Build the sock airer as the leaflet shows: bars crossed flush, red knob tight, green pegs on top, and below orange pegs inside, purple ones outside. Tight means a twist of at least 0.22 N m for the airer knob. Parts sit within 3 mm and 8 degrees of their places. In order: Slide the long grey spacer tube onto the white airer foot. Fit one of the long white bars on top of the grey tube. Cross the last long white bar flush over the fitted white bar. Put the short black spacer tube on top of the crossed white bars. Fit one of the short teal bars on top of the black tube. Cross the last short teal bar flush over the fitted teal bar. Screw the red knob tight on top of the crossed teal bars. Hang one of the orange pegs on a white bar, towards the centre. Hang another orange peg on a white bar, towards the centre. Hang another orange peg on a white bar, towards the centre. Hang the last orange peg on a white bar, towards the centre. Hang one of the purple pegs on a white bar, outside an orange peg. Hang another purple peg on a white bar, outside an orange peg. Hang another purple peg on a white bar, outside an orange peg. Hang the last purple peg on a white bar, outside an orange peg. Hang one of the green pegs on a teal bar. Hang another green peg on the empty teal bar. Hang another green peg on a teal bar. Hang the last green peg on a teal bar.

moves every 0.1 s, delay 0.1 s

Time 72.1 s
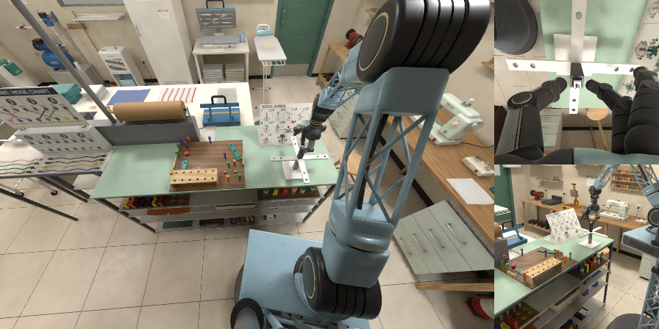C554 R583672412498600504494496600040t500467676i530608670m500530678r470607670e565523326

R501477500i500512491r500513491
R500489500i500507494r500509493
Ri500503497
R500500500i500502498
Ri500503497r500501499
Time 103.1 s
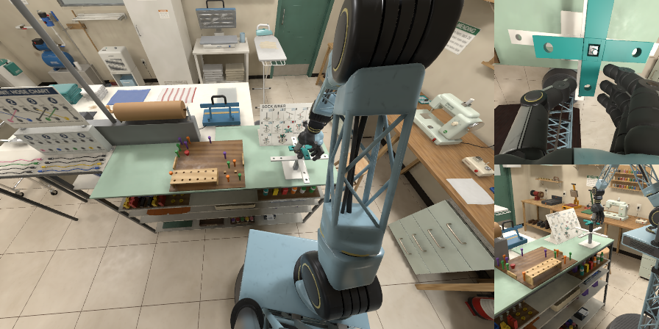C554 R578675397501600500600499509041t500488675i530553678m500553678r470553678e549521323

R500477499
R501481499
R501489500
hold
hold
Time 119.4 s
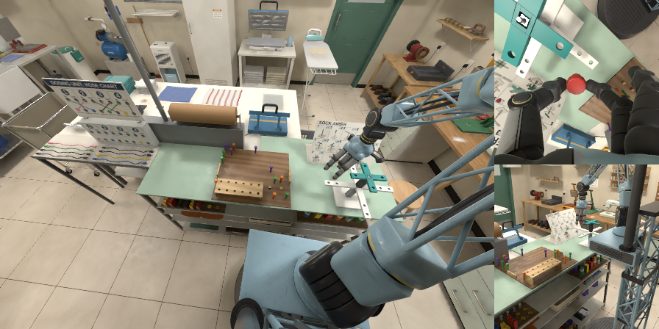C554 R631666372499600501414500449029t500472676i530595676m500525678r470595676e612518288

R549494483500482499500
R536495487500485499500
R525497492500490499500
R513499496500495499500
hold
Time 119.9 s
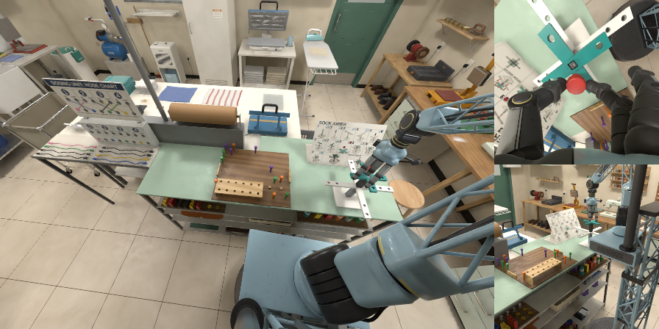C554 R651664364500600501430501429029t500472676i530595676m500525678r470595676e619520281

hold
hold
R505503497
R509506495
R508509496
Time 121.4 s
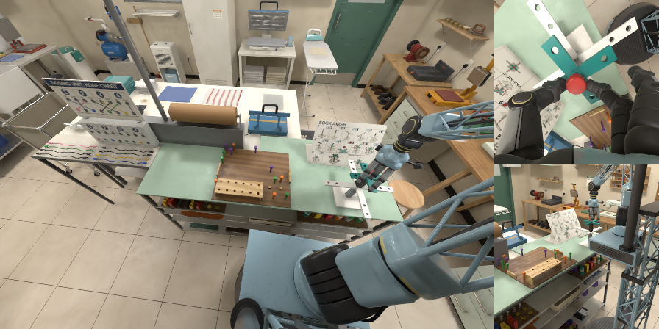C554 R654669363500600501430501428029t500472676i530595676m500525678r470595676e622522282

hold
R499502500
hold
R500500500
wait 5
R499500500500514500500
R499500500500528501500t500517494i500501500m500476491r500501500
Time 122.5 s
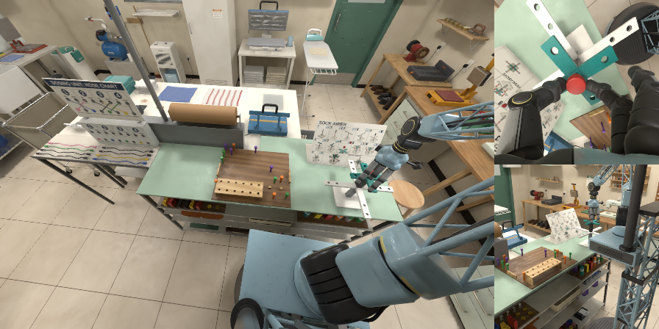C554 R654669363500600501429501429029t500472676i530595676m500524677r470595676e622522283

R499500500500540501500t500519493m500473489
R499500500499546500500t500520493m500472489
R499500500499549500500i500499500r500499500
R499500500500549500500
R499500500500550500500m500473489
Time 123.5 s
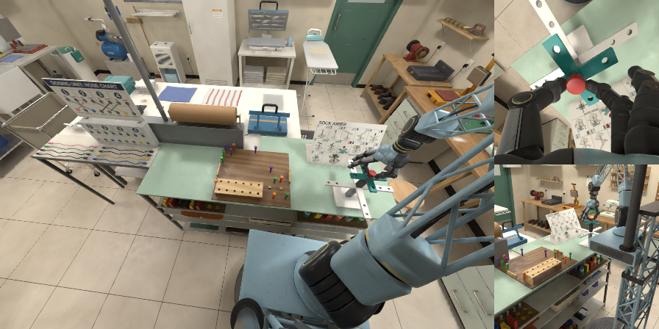C554 R654669363501600501437500578028t500472675i530595676m500524677r470595676e606518296

R498501500500550501500
R498500500500550500500
R498501500499549500500
R498501500500549500500
R498501500500550501500
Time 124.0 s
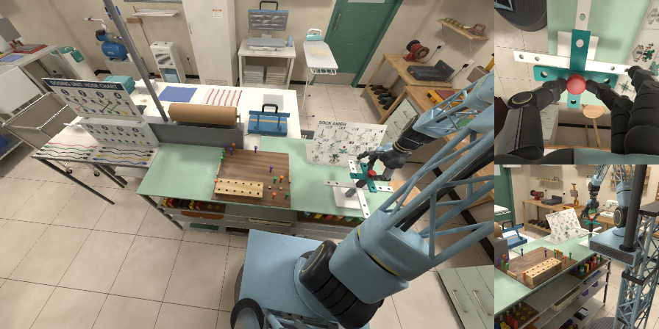C554 R654669363500600500521500598028t500472675i530595676m500524677r470595676e600518303

R498501501500550501500
R498501501500550500500
R498501501500549500500
R498501501500549500500
R499501501500549500500t500518494m500474490
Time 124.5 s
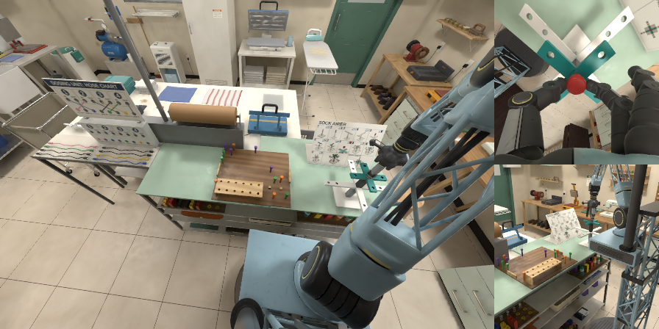C554 R654669363500600501590499544028t500472675i530595676m500524677r470595676e593518309

R499501501500550500500
R499501501500550501500
R499501501500550501500
R499501501500549500500
R499501501500549500500
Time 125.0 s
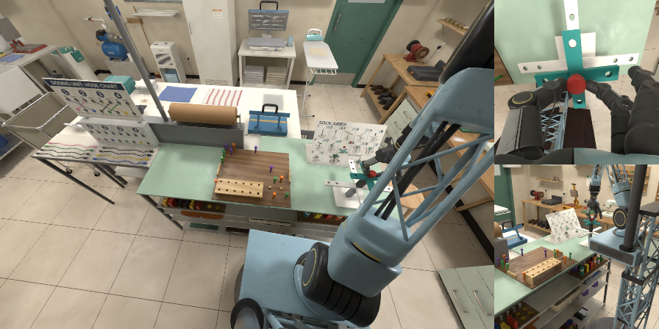C554 R654669363500600501590500457029t500472675i530595676m500524678r470595676e585520316

R499501501500550500500
R499501501500550500500e487505514
R499501501500549500500
R500501501500550501500
R500501501500551501500
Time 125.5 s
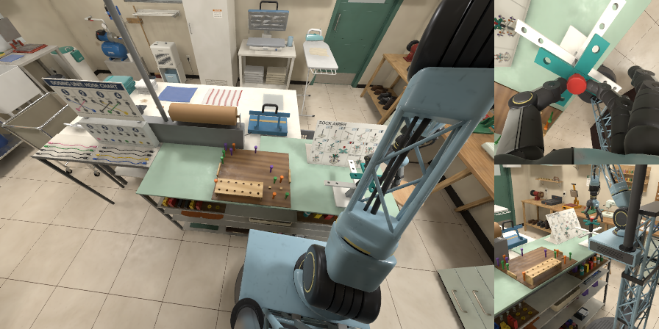C554 R654670363500600501523501403028t500472675i530595676m500525678r470595676e578523323

R500501500500549500500t500517494m500475490
R499501500500542500500
R499501500500531500500
R500501500500516500500m500474490
R500501500500505500500
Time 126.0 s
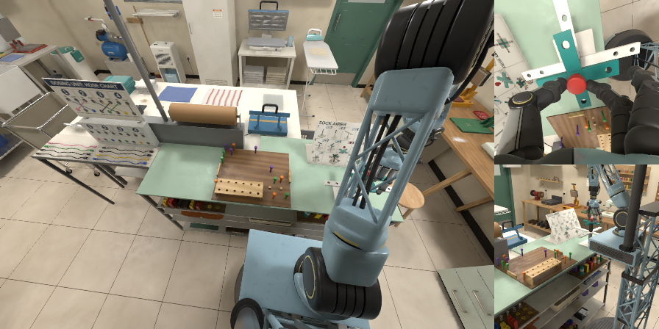C554 R654670363500600501452501412028t500472675i530595676m500524677r470595676e572526329

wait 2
Rt500510497m500484495
R500501500500499500500t500502499m500497499
Rt500499500m500501500
R500501500500496500500
R500501499500485500500t500499500
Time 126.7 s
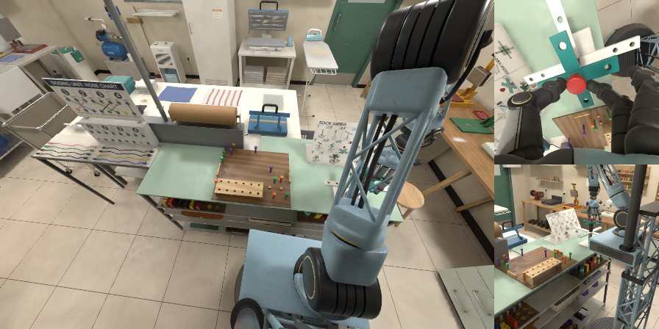C554 R654670363500600500452500412032t500471676i530595676m500526678r470595676e572526329

R500501499500472500500m500501500
R500500499500460500500t500496500i500502499m500504500r500502499
R500500500500452500500t500494500i500514493m500506500r500514493
R501499500500450500500i500520489r500517491
R501499500501450500500t500498500i500517490r500516490
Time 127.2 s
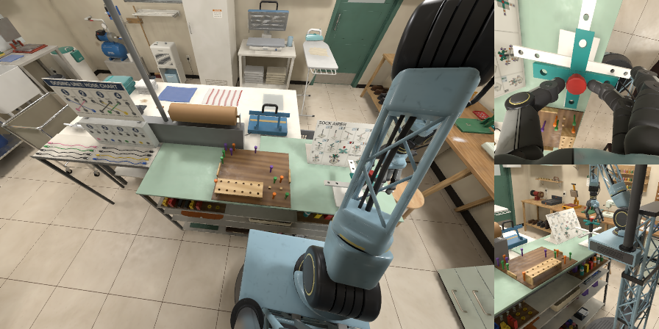C554 R654670363500600500522500402042t500465676i530606670m500531678r470606671e579523323

R501499500501451500500i500515490m500501500r500516489
R500500500500451500500i500512491r500513490
R500500501500451500500r500510492
R500500501500451500500i500504496
R500499500501451500500
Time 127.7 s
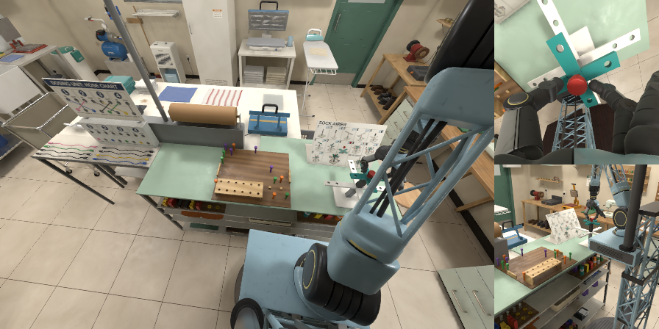C554 R654670363500600500590500456044t500465676i530623659m500532678r470623658e586520315

R500499500501451500500i500503497
R500500500500452500500i500503497
R500500500500452500500
R500500500500451500500
R500499500500451500500
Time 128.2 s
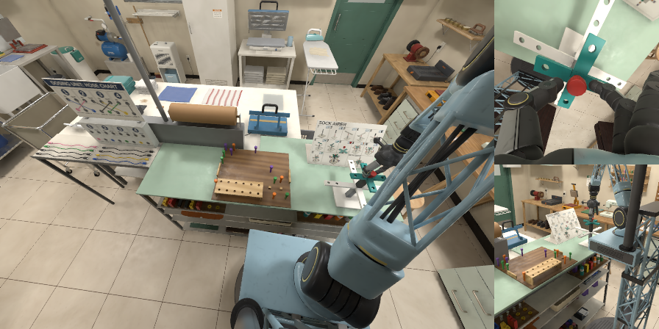C554 R654670363500600500590500543044t500465676i530621661m500532678r470624657e594519308

R500499500500451500500i500503497
R500500500500452500500
R500500500500452500500
R499500500500451500500i500503497
R499500500500451500500
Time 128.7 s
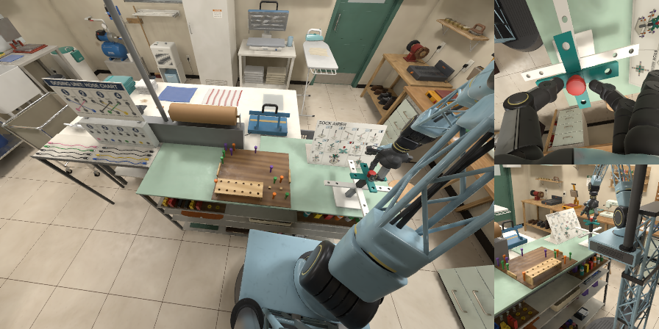C554 R654670363501600500523500597044t500465676i530619662m500532678r470624657e600518302

R499500500500451500500i500503497
R500500500500451500500i500506494
R500500500500451500500
R500500500500452500500
R500500499500452500500
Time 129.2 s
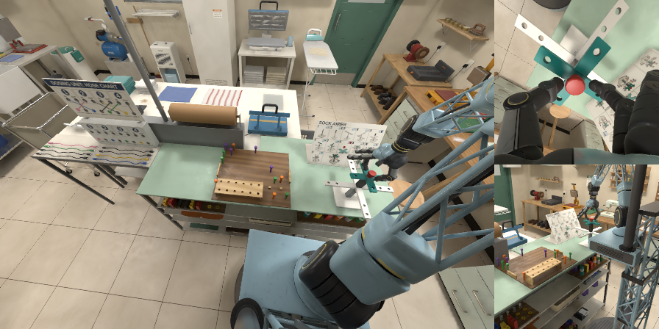C554 R654670363501600500438500579044t500465676i530619662m500532678r470624657e607519296

R500500499500451500500
R500500499500451500500
R500499500500451500500
R499500500500451500500
R499500500500452500500
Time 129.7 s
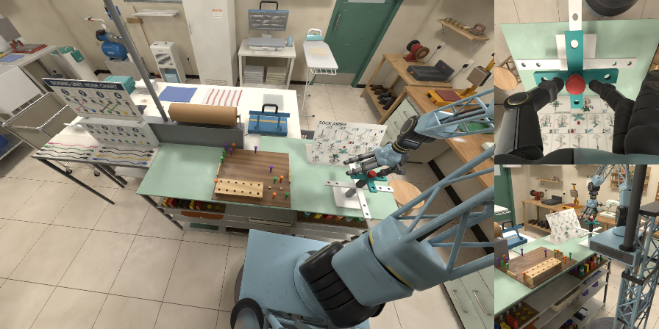C554 R654670363501600500400501500044t500465676i530619662m500532678r470624657e614520290

R500500499500452501500e519506483
R500499500500454501500
R501500499501459500500
R500500500501469500500
R500500500500484500500
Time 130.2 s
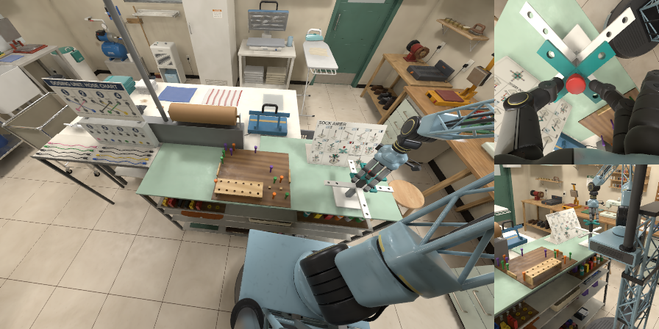C554 R654669363500600501428501431044t500465676i530619662m500532678r470624657e622523283

hold
hold
hold
Rt500503500m500498500
R500500500500501500500t500505500m500496500
Rm500496500
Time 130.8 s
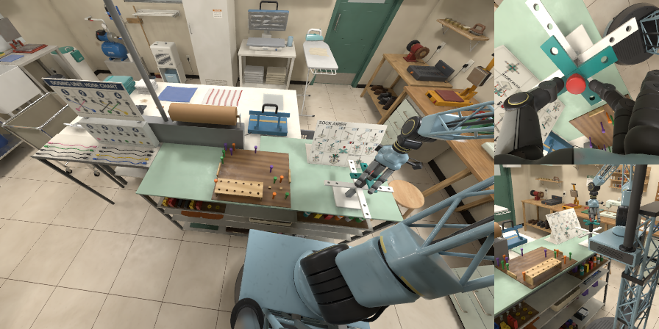C554 R654669363500600500430500428040t500467676i530619662m500531678r470624657e623523283

R499500500500503500500t500505500m500496500
R499500500500514500500t500505500m500496500
R500500500500527500500t500499500m500496500
R500500500500539500500t500501500m500498500
R500500500500546500500t500508498i500504497m500490497r500497503
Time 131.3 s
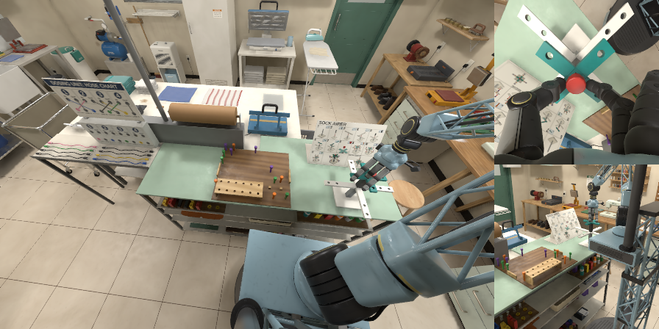C554 R654670363500600500410500457033t500469676i530619662m500526678r470624657e619521286

R500500500500549500500t500516495i500500499m500480493r500493506
R499500500500549500500t500520493i500496503m500474489
R499500500500549500500i500492506r500492506
R499500500500549501500t500520493i500492506m500473489r500492506
R499499500500549501500i500492505m500474490r500492506
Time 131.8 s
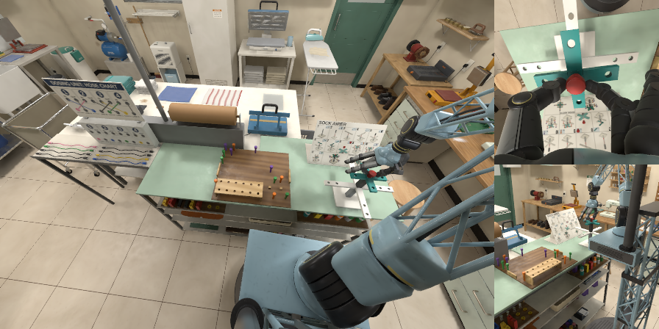C554 R654670363500600501410500544028t500472676i530614666m500524677r470615665e611519292

R499500500499549500500i500492505r500492505
R499500500499549500500i500492505r500492505
R498500500500549500500i500492505r500492505
R498500500500549500500i500492505r500492505
R498500500500549501500
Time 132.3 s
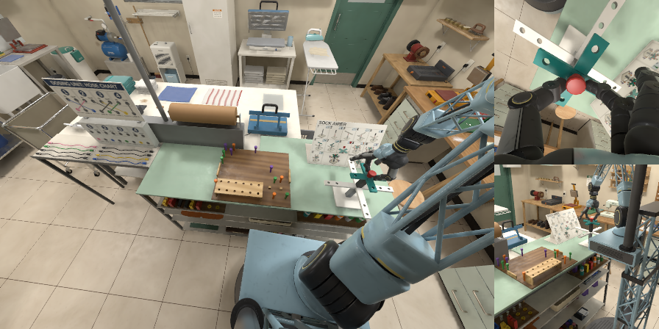C554 R654670363501600501478500598028t500472675i530602673m500524677r470603673e603518299

R498500500500549501500
R498500500500549500500
R498500500499549500500
R498500501500549500500
R498500501500549500500
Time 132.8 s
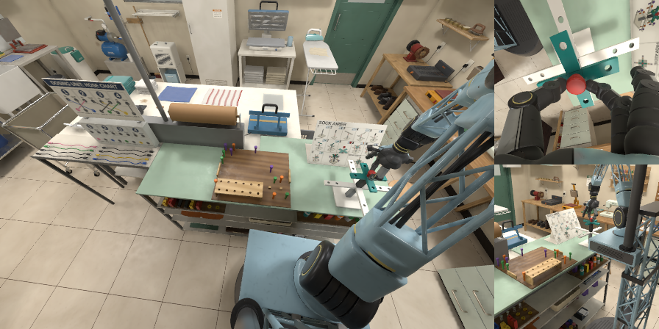C554 R654670363500600501563499578028t500472675i530599675m500524677r470599675e597518305

R498500501500548501500
R499500501500548501500
R499500501500549500500
R498500501499549500500
R499500501500549501500
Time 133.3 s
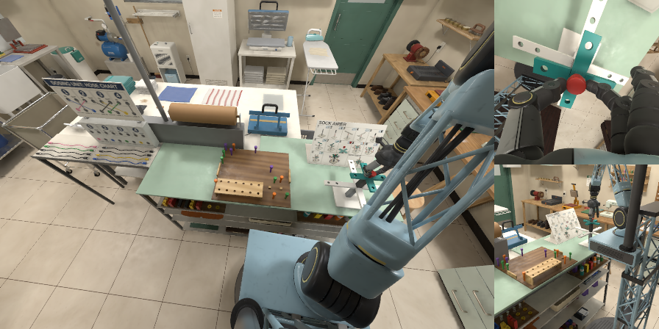C554 R654670363501600500600499500028t500472675i530599675m500524677r470599675e590519312

R499500501500549501500
R499500501500549500500e488503512
R499500501500549500500
R499500501500549500500
R499500501500550501500
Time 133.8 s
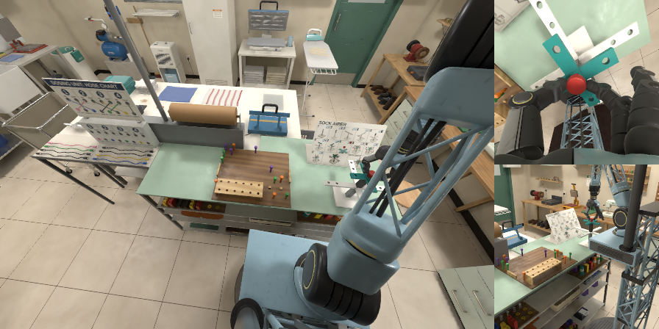C554 R654670363501600501563500422028t500473675i530599675m500524677r470599675e583521318

R500500501500550501500
R500500501500551500500
R500500500500551500500
R500500500500548500500
R500500500500541500500
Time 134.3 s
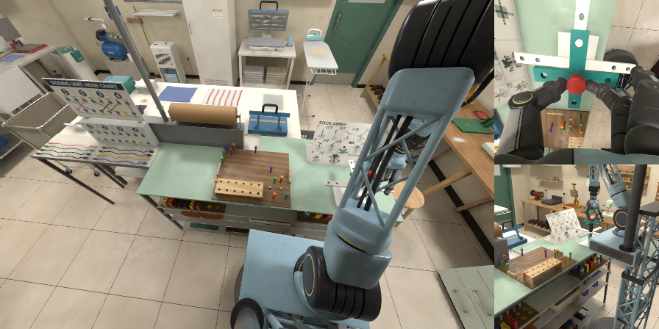C554 R654670363500600500476500403028t500473675i530599675m500524677r470599675e574525327

R500500500500530500500
R500500500500515500500
hold
hold
Rt500515495m500478492
R500500500500499500500t500506498m500491497
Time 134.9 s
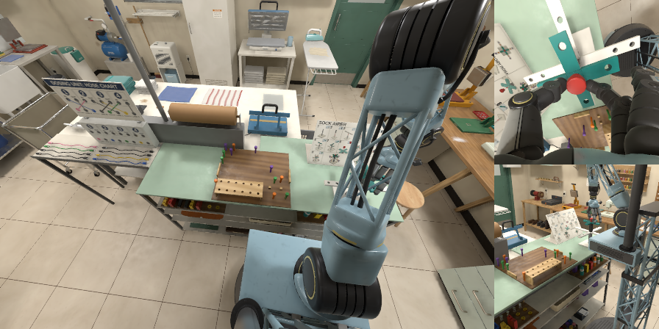C554 R654670363500600500451500413028t500473675i530599675m500524677r470599675e571527330

Rt500499500m500500501
R500500499501497500500m500501500
R500500499501486500500t500499500
R500500500500472500500m500501500
R500500500500460500500t500498500m500502500
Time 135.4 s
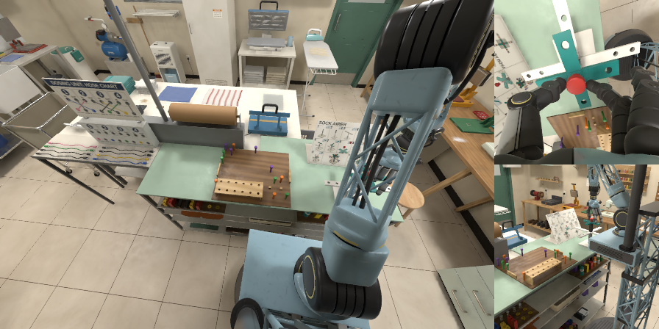C554 R654670363500600500470500405033t500470676i530599675m500527678r470599675e574525328

R500500500500452500500t500495500i500507496m500506500r500507496
R501500499500449500500i500515491m500506500r500514491
R501500500500449500500t500497500i500515490m500504500r500519487
R500500500501450500500i500513491m500501500r500517488
R500499500501450500500i500512491r500512491
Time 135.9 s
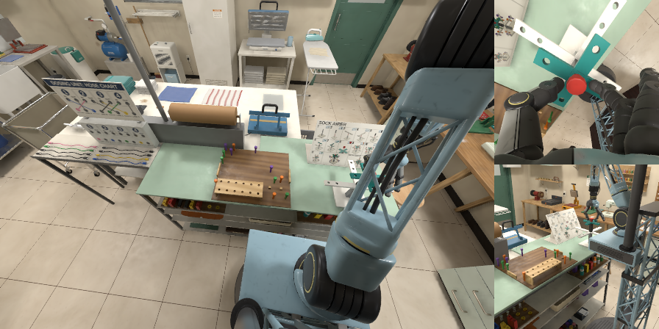C554 R654670363500600500556500417043t500466676i530614666m500532678r470617663e582521319

R500499500501451500500i500510492r500507494
R500500501500451500500i500507494
R500500501500451500500
R500500500500451500500r500504497
R500499500500452500500
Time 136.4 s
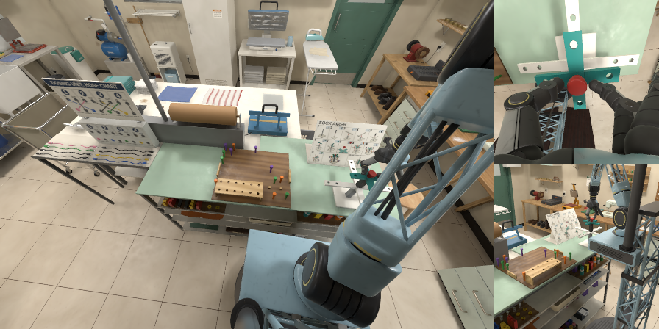C554 R654670363500600500600500493043t500466676i530624658m500532678r470622660e589519312

R500499500500452500500r500503497
R500500500501451500500
R500500500501451500500
R500500500500451500500
R500500500500451500500
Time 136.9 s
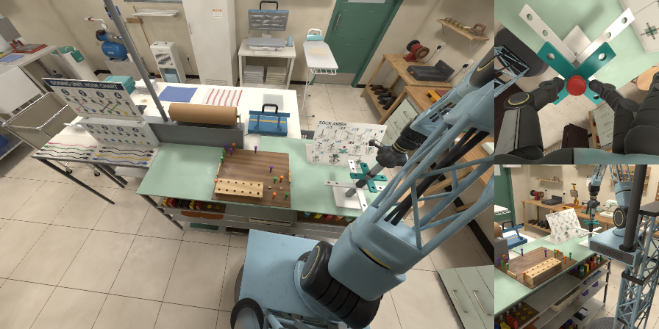C554 R654670363500600501568499573043t500466676i530624657m500532678r470625657e596518306

R499500500500451500500
R500499500500452500500
R500500500500452500500
R499500500500451500500
R499500500500451500500
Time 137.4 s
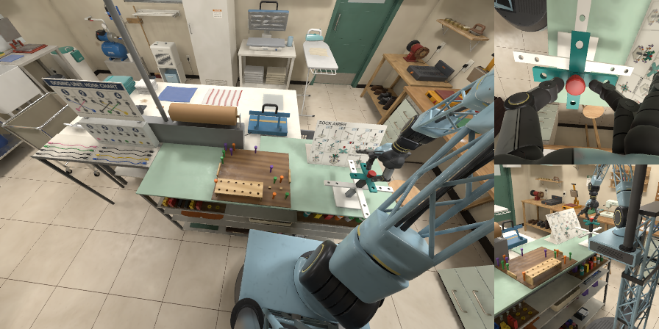C554 R654670363500600500485500599043t500466676i530624657m500532678r470625657e603518300

R500499499500451500500
R500500500500452500500
R500500500500452500500
R500500500500451500500
R500500499500451500500
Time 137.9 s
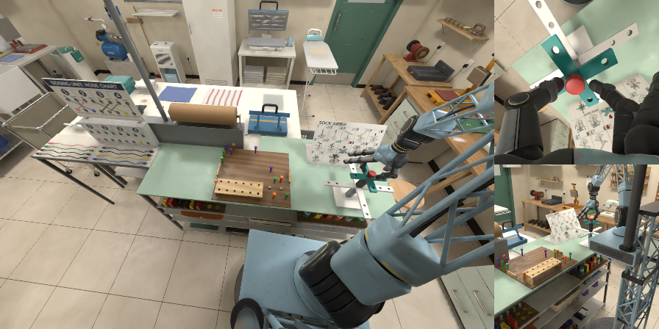C554 R654670363500600500414500550043t500466676i530624657m500532678r470625657e610519294

R500500499501451500500e518504484
R499500500501452500500
R500500499500452500500
R500500500500451500500
R500500500500454500500
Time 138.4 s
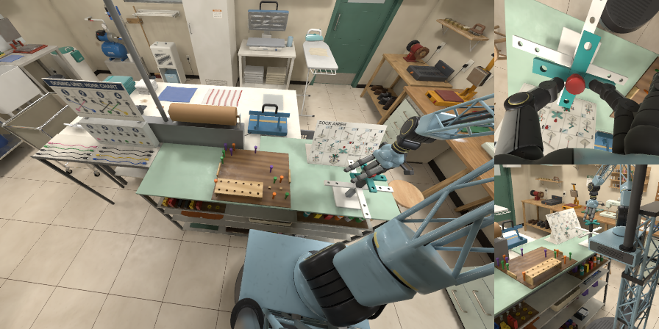C554 R654670363500600500407500464043t500466676i530624657m500532678r470625657e619521286

R500500499500460500500
R500500500500471500500
R500500500500486500500
R500500500
hold
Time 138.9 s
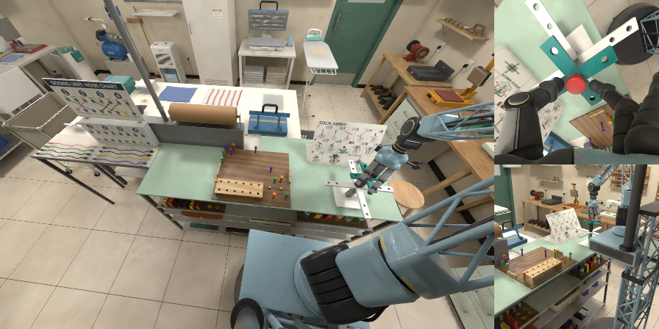C554 R654670363500600500430500428043t500466676i530624657m500532678r470625657e623523283

hold
Rt500503500m500497500
Rt500505500m500495500
Rm500495500
R500500500500503500500t500505500m500495500
R500500500500514500500t500505500m500495500
R499500500500527500500t500504499i500499501m500494498r500499501
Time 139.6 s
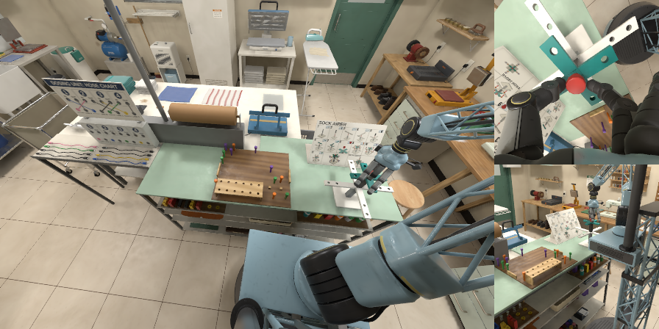C554 R654670363500600500428500431033t500470676i530624657m500527678r470625657e622523284

R499500500500539500500t500510496i500495504m500484494r500493506
R499500500500546500500t500517494i500493506m500475490
R499500500500549500500t500519493i500492506m500474490r500492506
R499499500500549500500t500520493i500492506m500474489r500492506
R499499500500549500500i500492506m500474490r500492506
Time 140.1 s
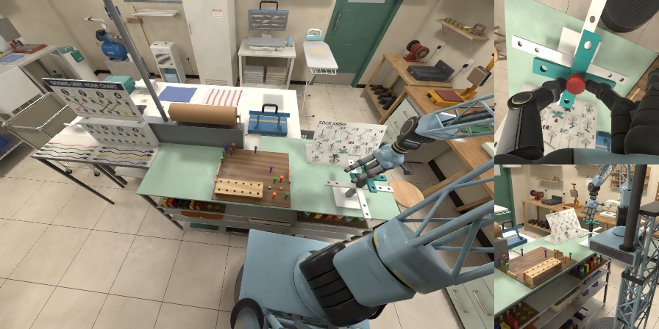C554 R654670363500600501400500500029t500471676i530617663m500523677r470617663e614520290

R499500500500549501500i500492505r500492505
R499500500500549501500i500492505r500492505
R499500500500549501500i500492505r500492505
R499500500499549500500i500492505r500492505
R498500500499549500500i500492505r500492505
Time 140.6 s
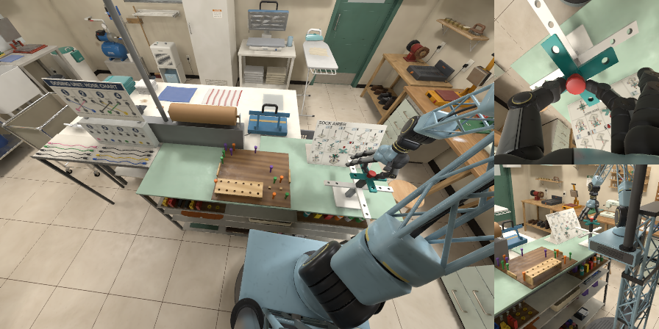C554 R654670363500600501438499578028t500472675i530605671m500524677r470605671e607519297

R498500500500549500500
R498500500500549500500
R498500500500549501500
R498500500500549501500
R498500500500549500500
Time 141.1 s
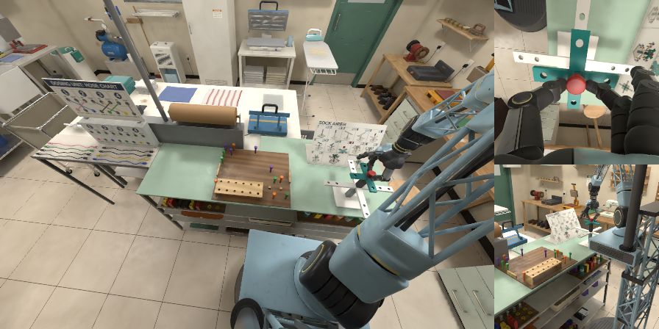C554 R654670363500600501523499597028t500472675i530598675m500524677r470598675e600518303

R498500501500549500500
R498500501500549500500
R498500501500549501500
R498500501500549501500
R498500501499549500500
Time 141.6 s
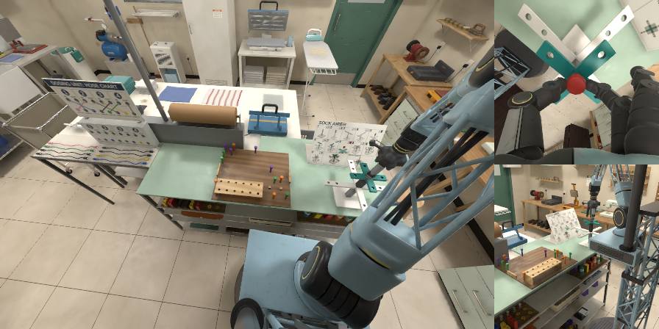C554 R654670363500600501590500543028t500472675i530598675m500524677r470598675e593519309

R498500502499548500500
R499500502500548500500
R499500501500549500500e489503510
R499500501500549500500
R499500501500549501500
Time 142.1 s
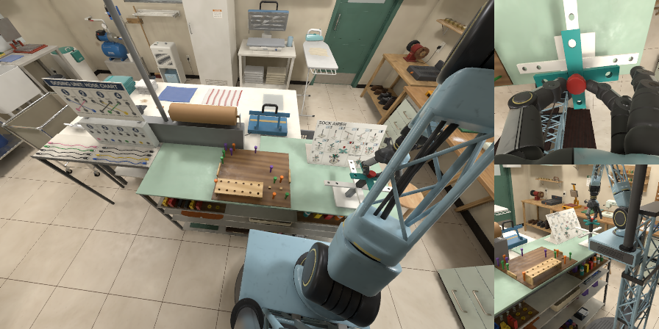C554 R654670363501600500590500457028t500472675i530598675m500524677r470598675e586520315

R499500501500549501500
R499500501500550500500
R499500501500551500500
R500500501500551500500
R500500501500551500500
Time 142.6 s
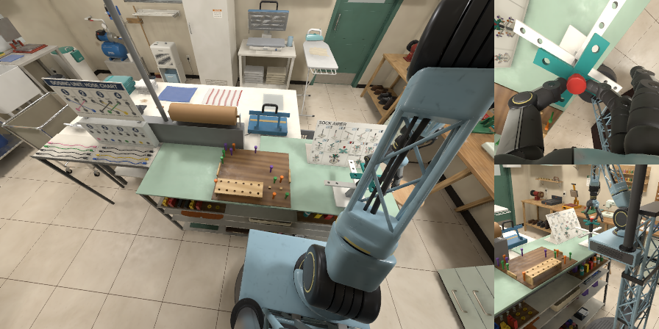C554 R654670363500600500521500402028t500472675i530598675m500524677r470598675e578523323

R500500501500548500500
R500500500500541500500
R500500500500529500500
R500500500500514500500
R500500500501504500500
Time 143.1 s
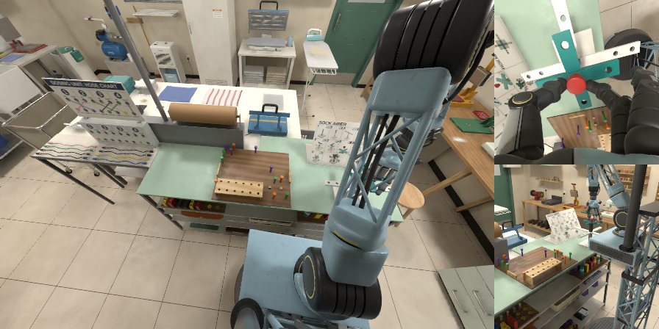C554 R654670363500600500452500412028t500472675i530598675m500524677r470598675e572526330

hold
hold
Rt500511497m500485495
Rt500501500m500498500
R500500500500499500500t500499500m500501500
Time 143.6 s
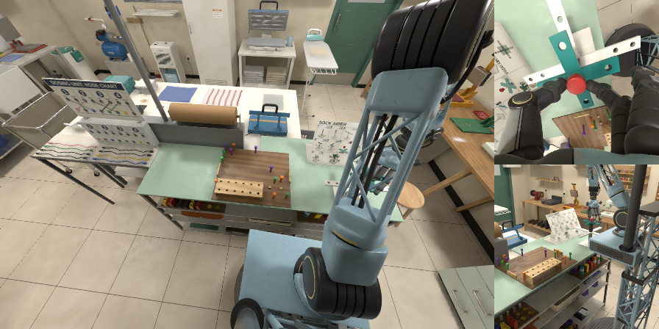C554 R654670363500600501451500413030t500472676i530598675m500525678r470598675e572526330

R500500500500497500500
R500501500500486500500t500499500
R500500499500473499500m500501500
R500500499500460500500t500496500m500504500
R500500500500452500500t500494500i500513492m500506500r500513492
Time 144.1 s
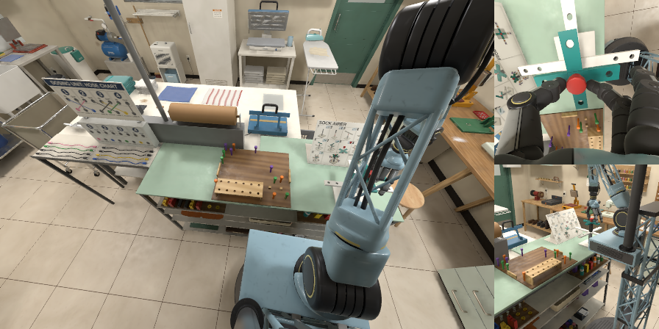C554 R654670363500600500485500401035t500469676i530598675m500528678r470598675e575524326

R501500500500449500500i500519488m500505500r500516490
R501500500501449500500t500498500i500519487r500516490
R500499500501450500500i500513490r500515489
R500499500500450500500i500509492r500511491
R500500500500451500500i500506495r500508493
